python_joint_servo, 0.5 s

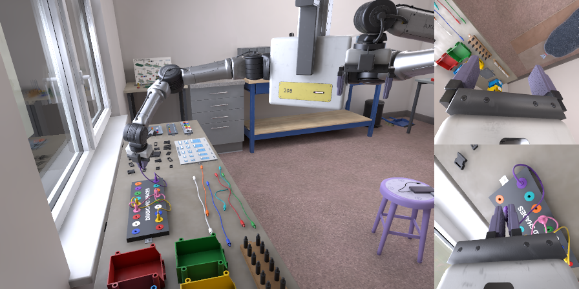R joints 83 61 -114 74 84 -81 0, 469 -566 133, -32 -26 -91, -30 94 -16, 10. L joints 107 51 -83 117 109 -103 69, 430 221 482, 0 0 -100, 0 100 0, 94. Torso joints 354. Base. Camera 1225 250 634, -80 -47 -37, -49 87 -4
right.servo_j([1.442, 1.071, -1.994, 1.292, 1.473, -1.422, -0.001])
right.gripper.move(0.010)
left.servo_j([1.865, 0.884, -1.442, 2.037, 1.905, -1.798, 1.205])
left.gripper.move(0.094)
torso.move(0.354)
base.move(0.000, 0.000, 0.000)

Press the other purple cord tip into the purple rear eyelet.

right.servo_j([1.397, 1.181, -1.886, 1.326, 1.467, -1.121, 0.103])
right.gripper.move(0.000)
